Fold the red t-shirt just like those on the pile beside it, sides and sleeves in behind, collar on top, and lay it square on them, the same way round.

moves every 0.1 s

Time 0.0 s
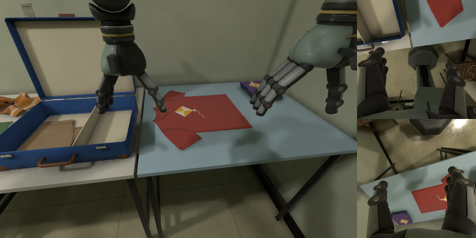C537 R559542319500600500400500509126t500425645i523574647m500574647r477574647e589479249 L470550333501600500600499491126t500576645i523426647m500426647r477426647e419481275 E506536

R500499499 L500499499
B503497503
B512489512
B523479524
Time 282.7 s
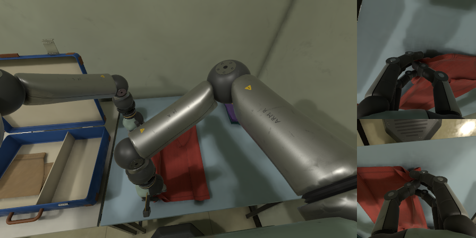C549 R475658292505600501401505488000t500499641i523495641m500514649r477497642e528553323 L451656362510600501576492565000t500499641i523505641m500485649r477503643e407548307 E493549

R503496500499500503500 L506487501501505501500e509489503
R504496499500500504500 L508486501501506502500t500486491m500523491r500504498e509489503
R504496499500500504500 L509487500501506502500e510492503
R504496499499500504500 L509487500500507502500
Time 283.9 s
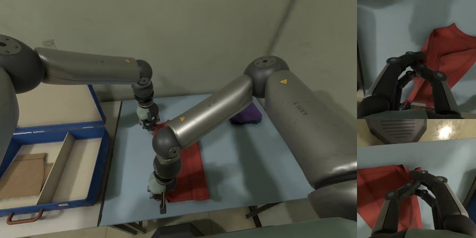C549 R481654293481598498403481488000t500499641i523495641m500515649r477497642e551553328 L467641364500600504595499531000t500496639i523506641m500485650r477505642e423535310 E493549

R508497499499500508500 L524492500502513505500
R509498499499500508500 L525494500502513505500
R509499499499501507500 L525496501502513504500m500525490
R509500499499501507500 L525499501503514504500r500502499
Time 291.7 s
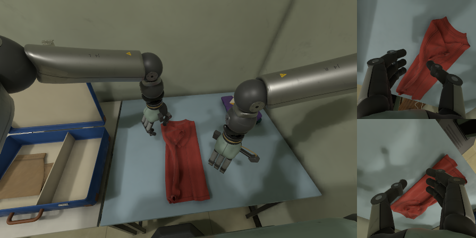C549 R540634317500600500441500419041t500470645i523529646m500529646r477528647e605531310 L475632354499600509584496554043t500531645i523470647m500470647r477470646e420535309 E493549

R514496511500488500500 L473496493499485499500e480493493
R514496511500488500500 L474496492499486499500
R513497511501488499500 L474497491499487499500
R512497511501489499500 L475497491499487499500
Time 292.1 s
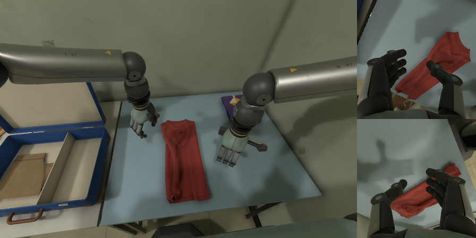C549 R546633323500600500457500410041t500470645i523529646m500529646r477528647e610530306 L464630351499600507571496570043t500531645i523470647m500470647r477470646e410533306 E493549

R511497510500490500500 L476498491499487499500
R511498509500490500500 L477498492499488499500
R511498509500491500500 L478498492499489499500
R510498509500492500500 L480499492499491499500e487495492
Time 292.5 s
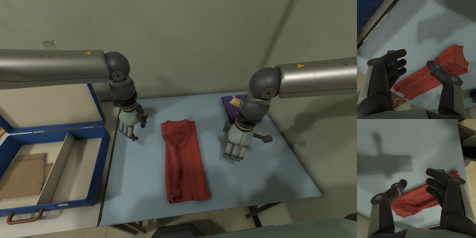C549 R552633327500600500470500405041t500470645i523529646m500529646r477528647e614531303 L454630348499600505557496582043t500531645i523470647m500470647r477470646e400534302 E493549

R508499507500493500500 L482499493500492499500e490490492
R505499503500496500500 L489499496500495500500e496494496
Le500500500
hold
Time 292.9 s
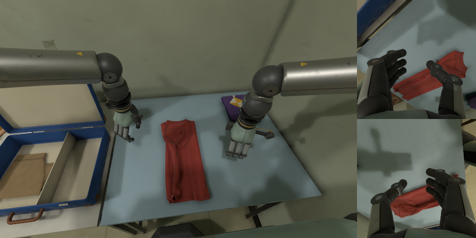C549 R553632329500600499475499403041t500470645i523529646m500529646r477528647e615531302 L450630347499600505552496585043t500531645i523470647m500470647r477470646e397531300 E493549

hold
R499499499
R499499499
R499499499 L500499498
R498499499
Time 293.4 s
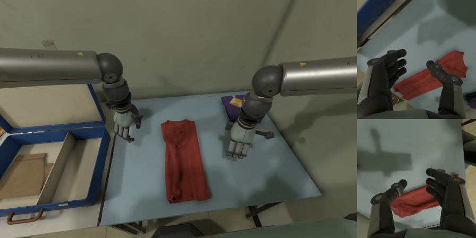C549 R553633329500600499475499403041t500470645i523529646m500529646r477528647e615531302 L450630347499600505552496585043t500531645i523470647m500470647r477470646e398531300 E493549

hold
hold
hold
R497499498501496500500t500501500i500499500m500499500r500499500
R494499497501491500500
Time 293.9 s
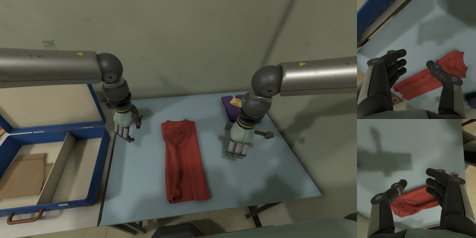C549 R553632329500600500477500403041t500470645i523529646m500529646r477528647e615531302 L450630347499600505552496585043t500531645i523470647m500470647r477470646e398531300 E493549

R492499496500490500500t500503500
R491500496500490500500t500506499i500497500m500497500r500497500
R491500495500488500500t500501500i500501500m500500501r500499500
R490500494500487500500t500503500i500498500m500498500r500498500
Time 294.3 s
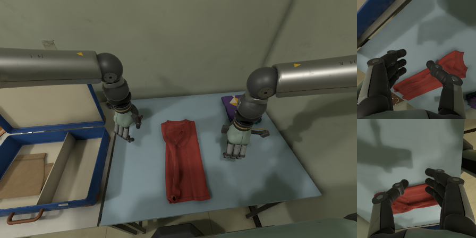C549 R549633328500600500494500400035t500473645i523527646m500527647r477526647e612530304 L450630347499600505552496585043t500531645i523470647m500470647r477470646e398531300 E493549

R489500494500488500500t500499500i500499500
R488501494500487500500t500502500i500499500e488495508
R487501493500486500500t500505499i500497500m500496500r500497500
R487501493500486500500t500502500m500497500
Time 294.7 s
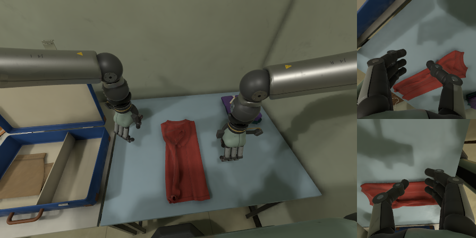C549 R544633325500600500514500401033t500475645i523526646m500525647r477525647e607529308 L450630347499600505552496585043t500531645i523470647m500470647r477470646e398531300 E493549

R486501493500486500500t500502500i500499500m500499500r500499500
R485502492500485500500t500505499i500498500m500497499r500497499
R484502491500484500500t500501500i500498500m500498500r500498500
R483502491500484500500t500502500i500499500
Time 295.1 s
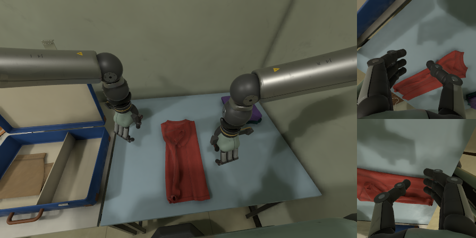C549 R537634322500600500537500407026t500478644i523523646m500522646r477522646e602528312 L450630347499600505552496585043t500531645i523470647m500470647r477470646e398531300 E493549

R483503491500484500500t500506498i500496499m500496499r500496499
R483504490500484500500t500501500i500498500m500498500r500498500
R482504490500484500500t500499500i500500501m500499500r500500501
R481503490500484501500t500503500i500499500m500498500r500498500e479497509
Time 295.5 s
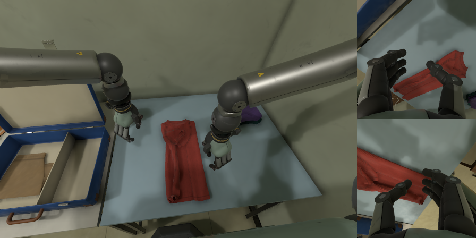C549 R530636318501600500558500419022t500480644i523521646m500520646r477520646e594529316 L450630347499600505552496585043t500531645i523470647m500470647r477470646e398531300 E493549

R481503489500484501500t500500501i500498500m500498500r500498500e478498509
R481504489500483500500t500502501i500495500m500497500r500496500
R480505489500483500500
R480505490500484500500t500503500i500499500r500498500
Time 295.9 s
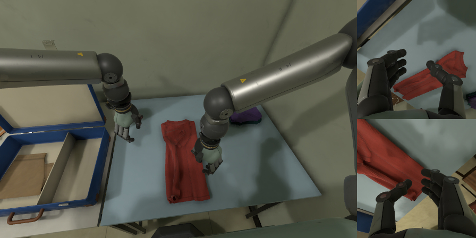C549 R521639314500600500577500436018t500481645i523518646m500518646r477517647e584529320 L450630347499600505552496585043t500531645i523470647m500470647r477470646e398531300 E493549

R480504490500484500500t500500501i500499500
R479504489499484498500t500502500i500497500m500497500r500498500
R476505487499485496500t500503499i500497500m500499500
R473506486499486495500t500501500i500499500r500499500
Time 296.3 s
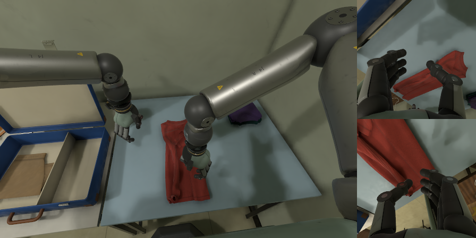C549 R511641309504600499590496457015t500483645i523516646m500516646r477516647e569530324 L450630347499600505552496585043t500531645i523470647m500470647r477470646e398531300 E493549

R471507485498486494500t500502500i500498500m500498500r500498500e447502504
R471508484498486493500t500503499i500498499m500499500r500498499
R472508485499487494500t500500501i500499500r500499500
R473509486499487494500t500502500i500497500m500497500r500497500
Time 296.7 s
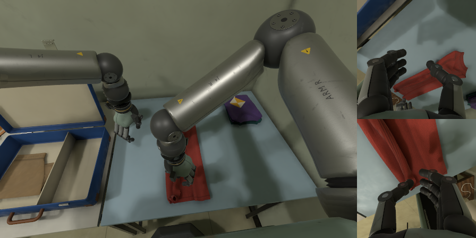C549 R499645302514599498596486477012t500485644i523514646m500515646r477514646e546531325 L450630347499600505552496585043t500531645i523470647m500470647r477470646e398531300 E493549

R477510487499488494500t500502499i500499500m500499500r500499500
R481511489499488495500t500509497i500496499m500496499r500496499
R486512492499488495500t500502500i500498500m500499500r500498500
R491513494499489495500t500501500i500499500r500499500
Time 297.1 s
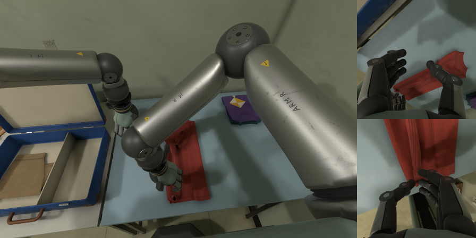C549 R490650298523597500597477495005t500489643i523511646m500512646r477511646e528535321 L451630347499600505552496585043t500531645i523470647m500470647r477470646e398531300 E493549

R496516496499493497500t500505498i500497499m500497499r500496499
R500519498499496499500t500499501i500499500m500499500r500500501
R503522499t500501500r500499500
R505523499t500502500i500499500m500499500r500499500
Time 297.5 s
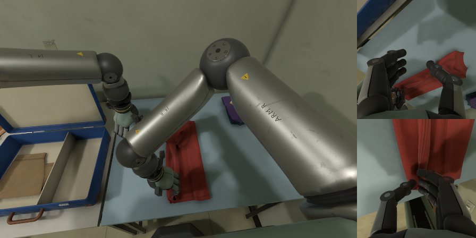C549 R489658297526597500596474503003t500490644i523510646m500511646r477510646e522542320 L451630347499600505552496585043t500531645i523470647m500470647r477470646e398531300 E493549

R505515499501499503500t500501499i500501500m500501500r500500499
R505505499500499506500t500497501r500502500
R506500499500499507500t500491502i500507501m500506501r500507501
R506499499500499506500t500493502i500503501m500502501r500504501
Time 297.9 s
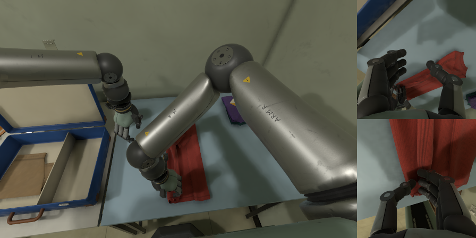C549 R491662297519598501598481505006t500489644i523512646m500512646r477511646e527544322 L451630347499600505552496585043t500531645i523470647m500470647r477470646e398531300 E493549

R506499500500499505500t500491502i500505501m500505501r500507501
R505499500500499504500i500502500m500502500
R505500499500499503500t500490501i500505500m500506500r500506500
R504500499500499503500t500494500i500501500m500503500r500501500
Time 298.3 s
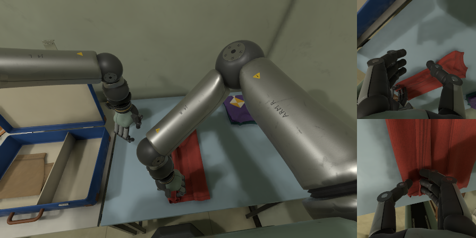C549 R493662297513599501599487506017t500481645i523516647m500516646r477517647e532543324 L450630347499600505552496585043t500531645i523470647m500470647r477470646e398531300 E493549

R505500499499499503500t500492500i500504500m500506500r500503500
R505500500i500502500m500502500r500501500
R505500499500500502500t500491500i500506500m500505500r500505500
R505500499t500494500i500503500m500502500r500503500
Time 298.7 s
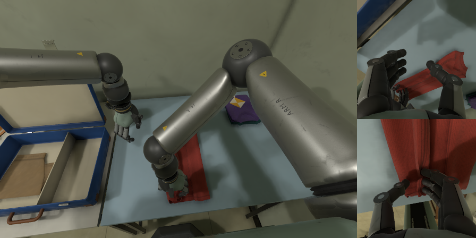C549 R495662297510600501599490507028t500475645i523520647m500520646r477520647e536543325 L450630347499600505552496585043t500531645i523470647m500470647r477470646e398531300 E493549

R504500500500500501500t500492500i500506500m500505500r500506500
R504500500500500501500i500504500m500503500r500504500
R505500499500500501500t500492500i500506500m500506500r500506500
R505500499500499501500i500504500m500504500r500504500
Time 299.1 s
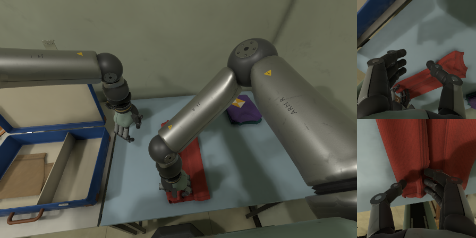C549 R496662297508600500599492507039t500468645i523525647m500525646r477525647e539543326 L450630347499600505552496585043t500531645i523470647m500470647r477470646e398531300 E493549

R505500499t500492500i500506500m500506500r500506500e505497501
R504500500500500501500i500504500r500504500e503497500
R504499500t500492500i500506500m500506500r500506500e505497501
R505499499500500501500t500494500r500504500e506500501
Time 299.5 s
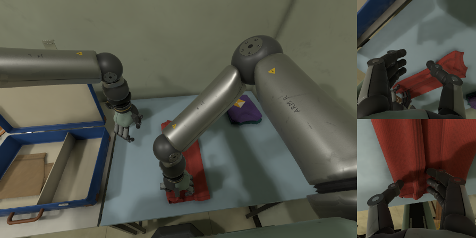C549 R498662297507600500599493508051t500462645i523531647m500531646r477531647e541542326 L450630347499600505552496585043t500531645i523470647m500470647r477470646e398531300 E493549

R505500499t500493500i500506500m500506500r500506500
R504500499t500491499i500508500m500508500r500508500
Rt500488499i500511500m500510500r500511500
Rt500486499i500512500m500511500r500512500
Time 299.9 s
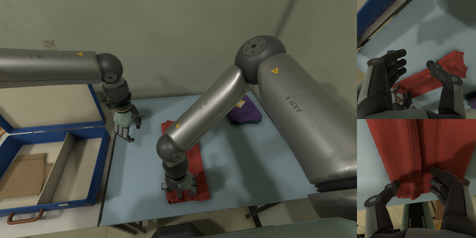C549 R499662297506600500600494508068t500453644i523539647m500539646r477539647e542542326 L450630347499600505552496585043t500531645i523470647m500470647r477470646e398531300 E493549

Rt500488499
Rm500505500
Rt500496500
Rt500499501
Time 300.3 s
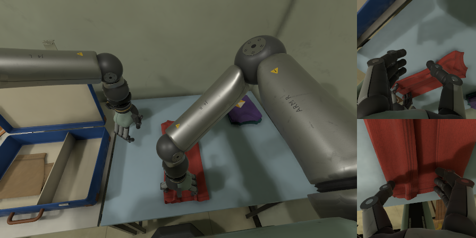C549 R499662297506600500600494508086t500443643i523547647m500547647r477547647e542542326 L450630347499600505552496585043t500531645i523470647m500470647r477470646e398531300 E493549

R501500500t500501501
R502500500t500503501
Rt500504501
Rt500505501
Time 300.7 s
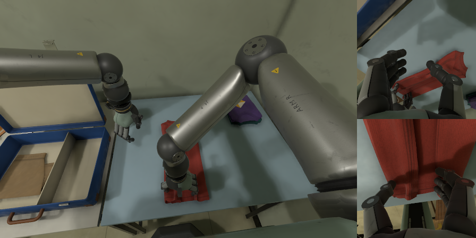C549 R500662297506600500600494508084t500445645i523548647m500547647r477548647e543542326 L450630347499600505552496585043t500531645i523470647m500470647r477470646e398531300 E493549

Rt500506501i500499500m500498500r500499500
Rt500510500i500497500m500497500r500497500
R501500499
Ri500497500m500497500r500497500
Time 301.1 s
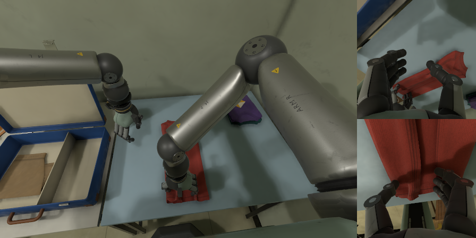C549 R500662297506600500600494508074t500453645i523545647m500544647r477545647e543542326 L450630347499600505552496585043t500531645i523470647m500470647r477470646e398531300 E493549

Rt500503500
hold
Ri500499500r500499500
R501499499i500498500m500498500r500498500 L501499499500499500500
R501493499 L501499500500497500500
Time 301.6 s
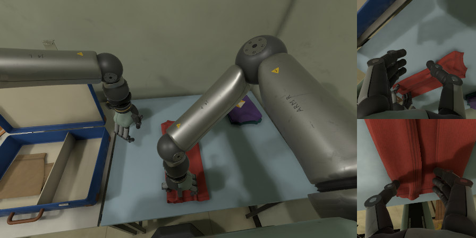C549 R500662297506600500600494508071t500454645i523543647m500542647r477543647e543542326 L451630347499600505551496586043t500531645i523470647m500470647r477470646e398531300 E493549

R501487500 L502500501500496500500m500501500
R500484500 L502500502500495499500
R501484501t500497500i500504500m500505500r500504500 L502499502500495499500t500499500i500501500r500501500
R501484501i500505500m500506500r500505500 L502499503500494500500
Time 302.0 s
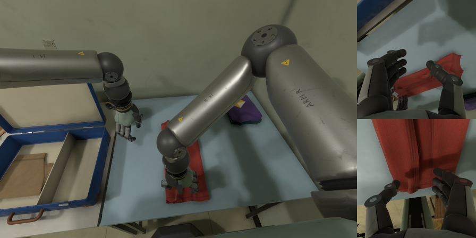C549 R500655298506600500600494508072t500453645i523544647m500544647r477544647e545537326 L451630348500600505545496589043t500531645i523470647m500471647r477470646e398532300 E493549

R501485501t500499500i500502500m500503500r500502500 L503500503501494500500
R501487503500503501500t500499500i500502500m500502500r500502500 L503500503501494500500
R502489503500507501500t500501500i500499500m500499500r500499500 L503500503500493500500t500499500i500501500m500501500r500501500
R503490505501510501500 L504500503500493500500
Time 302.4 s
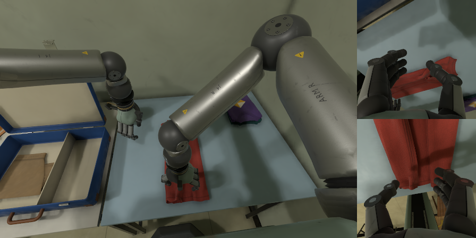C549 R500650300505600500600495501075t500453645i523546647m500546647r477546647e548532325 L452631350499600505535496594041t500530645i523471647m500471647r477471646e400533301 E493549

R505491507501512501500t500502500m500498500 L504501503500493500500
R507491509501513501500t500503500m500499500 L503501504500493500500
R508491510501514501500t500506500i500497500m500497500r500497500 L503501504500492499500t500499500i500501500m500501500r500501500
R510490513501514501500t500502500m500498500 L504501504501492499500t500497499m500502500
